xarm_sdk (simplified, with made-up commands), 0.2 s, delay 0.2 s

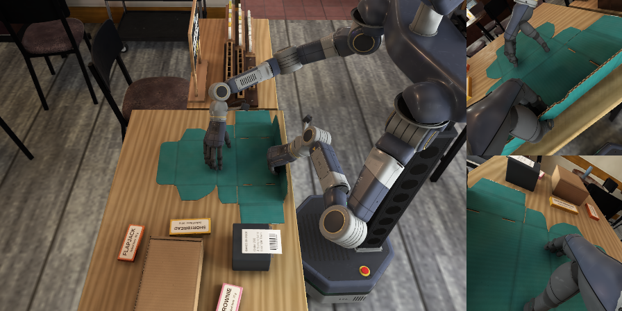R 550 -44 817, -18 11 -98, 35 94 5, 96, tips 15 -11 123, 21 104 125, 4 107 125, -12 106 122, -28 104 102. L 355 10 826, -9 -16 -98, -98 20 6, 0, tips 16 -33 123, 21 -46 124, 4 -44 124, -12 -42 119, -27 -49 109. Base. Camera 547 828 1843, -2 -65 -76, -100 3 0
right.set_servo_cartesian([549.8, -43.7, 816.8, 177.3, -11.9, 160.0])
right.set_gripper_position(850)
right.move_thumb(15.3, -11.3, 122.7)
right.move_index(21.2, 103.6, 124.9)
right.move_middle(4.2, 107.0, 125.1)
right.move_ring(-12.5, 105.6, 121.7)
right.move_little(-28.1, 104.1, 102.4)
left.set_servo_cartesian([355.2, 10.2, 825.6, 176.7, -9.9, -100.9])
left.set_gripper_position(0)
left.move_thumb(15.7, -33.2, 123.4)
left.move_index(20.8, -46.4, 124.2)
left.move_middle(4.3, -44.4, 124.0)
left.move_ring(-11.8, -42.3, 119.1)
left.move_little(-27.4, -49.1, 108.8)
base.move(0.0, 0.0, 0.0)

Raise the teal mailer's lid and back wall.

right.set_servo_cartesian([564.0, -67.1, 846.3, 180.1, -11.1, 150.8])
right.set_gripper_position(524)
right.move_thumb(14.6, 10.6, 124.3)
right.move_index(21.2, 84.0, 125.0)
right.move_middle(4.4, 84.5, 125.1)
right.move_ring(-12.5, 84.5, 121.7)
right.move_little(-27.6, 88.0, 109.1)
left.set_servo_cartesian([352.1, 10.4, 821.6, 175.8, -10.0, -100.9])
left.move_thumb(16.0, -66.1, 108.1)
left.move_index(17.6, -21.8, 109.3)
left.move_middle(6.4, -29.2, 112.8)
left.move_ring(-11.4, -42.4, 119.3)
left.move_little(-27.1, -49.7, 108.7)
base.move(-0.1, 0.1, 0.0)
